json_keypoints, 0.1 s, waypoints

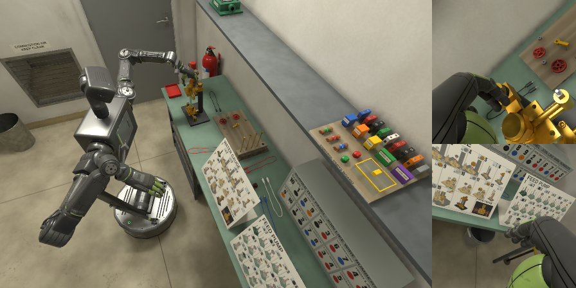R 303 -314 1205, -1 0 -100, 100 1 -1, 96, tips 15 -12 123, 21 106 124, 4 106 125, -13 107 122, -28 104 102. L 360 507 1125, -1 1 -100, -94 -33 1, 53, tips 15 -13 124, 24 -81 125, 6 -81 125, -10 -41 64, -22 -40 59. Base. Camera 585 -732 2114, -1 60 -80, 100 7 4
{"right": {"points": [304.0, -313.5, 1325.3, 245.4, -314.3, 1205.6, 361.4, -313.7, 1205.0], "thumb": [15.0, -12.1, 123.1], "index": [21.1, 105.7, 124.2], "middle": [4.0, 106.3, 125.3], "ring": [-12.5, 106.7, 121.6], "little": [-28.1, 104.4, 102.2]}, "left": {"points": [361.1, 506.3, 1244.9, 325.3, 495.0, 1125.2, 394.4, 519.4, 1124.7], "thumb": [15.3, -12.6, 124.3], "index": [23.5, -80.9, 125.1], "middle": [6.2, -80.8, 125.4], "ring": [-9.8, -40.8, 64.3], "little": [-21.6, -39.6, 58.7]}, "base": [0.0, 0.0, 0.000]}

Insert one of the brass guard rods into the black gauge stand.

{"right": {"points": [304.0, -314.3, 1325.2, 246.0, -314.0, 1205.2, 362.0, -314.2, 1205.2], "thumb": [14.9, -12.0, 123.1]}, "left": {"points": [362.2, 506.2, 1260.1, 326.4, 494.7, 1140.5, 395.2, 519.2, 1139.8], "thumb": [15.4, -12.4, 124.3], "index": [23.7, -81.2, 125.0], "middle": [6.3, -80.7, 125.4], "ring": [-9.8, -40.9, 64.5], "little": [-20.6, -38.6, 59.9]}, "base": [0.0, 0.0, 0.001]}
